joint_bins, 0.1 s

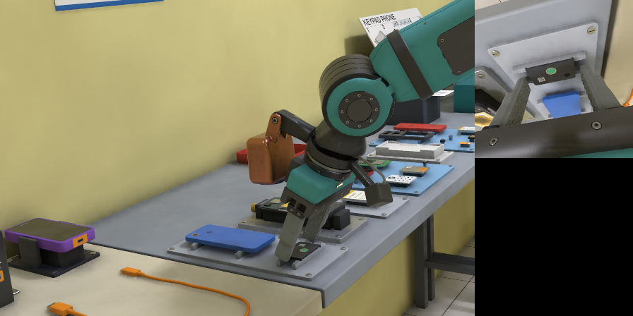R joints -12 -9 125 -15 42 34, 608 76 29, 41 -9 -91, 22 98 0, 64. Base. Camera 320 903 367, 39 -89 -24, -92 -39 -9

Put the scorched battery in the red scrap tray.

129 127 126 129 131 126 158 128 128 128
